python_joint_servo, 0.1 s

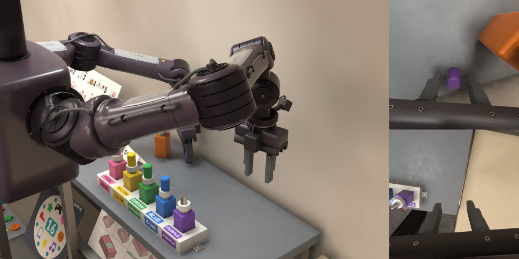R joints 133 56 -130 105 -81 21 119, 466 -322 247, 0 0 -100, 23 -97 0, 42. L joints 82 16 -104 49 -66 4 99, 632 147 27, 9 -4 -100, 44 90 0, 44. Torso joints 805. Base. Camera -328 -1072 920, 56 69 -46, 78 -63 0
right.servo_j([2.327, 0.976, -2.276, 1.833, -1.422, 0.366, 2.074])
right.gripper.move(0.042)
left.servo_j([1.423, 0.275, -1.819, 0.848, -1.160, 0.063, 1.721])
left.gripper.move(0.044)
torso.move(0.805)
base.move(0.000, 0.000, 0.000)

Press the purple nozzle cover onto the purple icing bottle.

right.servo_j([2.328, 0.977, -2.276, 1.835, -1.423, 0.366, 2.075])
left.servo_j([1.418, 0.275, -1.819, 0.847, -1.153, 0.060, 1.721])
left.gripper.move(0.015)
